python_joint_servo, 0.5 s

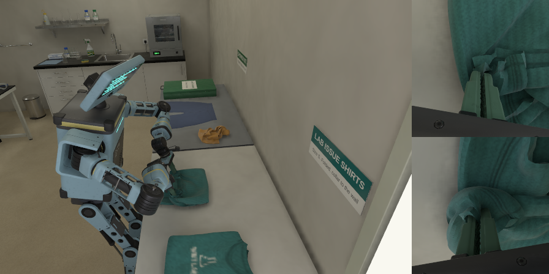R joints 81 34 -103 125 39 -80 84, 359 -100 60, 35 6 -94, -26 97 -4, 4. L joints 84 35 -107 126 -141 78 88, 356 112 58, 34 -6 -94, -22 -97 -2, 3. Torso joints 494. Base. Camera 476 -1204 1042, 6 86 -50, 100 -8 -3
right.servo_j([1.411, 0.592, -1.802, 2.182, 0.678, -1.396, 1.467])
right.gripper.move(0.004)
left.servo_j([1.461, 0.619, -1.868, 2.201, -2.459, 1.353, 1.531])
left.gripper.move(0.003)
torso.move(0.494)
base.move(0.000, 0.000, 0.000)

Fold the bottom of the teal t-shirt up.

right.servo_j([1.409, 0.591, -1.801, 2.182, 0.678, -1.401, 1.475])
right.gripper.move(0.000)
left.servo_j([1.464, 0.623, -1.866, 2.202, -2.454, 1.352, 1.527])
left.gripper.move(0.002)
